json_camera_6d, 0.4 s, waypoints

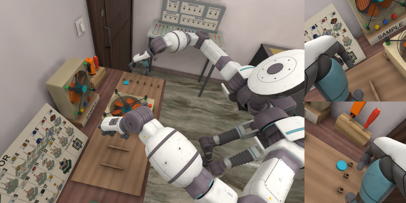R -97 -219 1187, -10 65 75, -98 -20 5, 37, tips 23 18 146, 23 96 143, 9 54 93. L -179 157 772, -11 62 78, 97 23 -5, 36, tips 22 -19 141, 23 -98 144, 9 -54 92. Base. Camera 1697, 11 -66 -74
{"right": {"position": [-0.097, -0.219, 1.187], "rotation": [-0.184, 0.728, -0.660, -0.978, -0.204, 0.048], "gripper": 0.037, "thumb": [0.023, 0.018, 0.146], "index": [0.023, 0.096, 0.143], "middle": [0.009, 0.054, 0.093]}, "left": {"position": [-0.179, 0.157, 0.772], "rotation": [0.212, -0.753, 0.623, 0.971, 0.232, -0.050], "gripper": 0.036, "thumb": [0.022, -0.019, 0.141], "index": [0.023, -0.098, 0.144], "middle": [0.009, -0.054, 0.092]}, "base": [0.000, 0.000, 0.000]}

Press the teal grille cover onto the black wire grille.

{"right": {"position": [-0.155, -0.190, 1.212], "rotation": [-0.185, 0.728, -0.660, -0.977, -0.209, 0.043], "gripper": 0.030, "thumb": [0.024, 0.024, 0.134], "index": [0.024, 0.093, 0.136], "middle": [0.009, 0.054, 0.093]}, "left": {"position": [-0.141, 0.217, 0.707], "rotation": [0.189, -0.723, 0.665, 0.976, 0.215, -0.042], "gripper": 0.044, "thumb": [0.022, -0.013, 0.151], "index": [0.022, -0.103, 0.153], "middle": [0.009, -0.054, 0.092]}, "base": [0.000, 0.000, 0.000]}
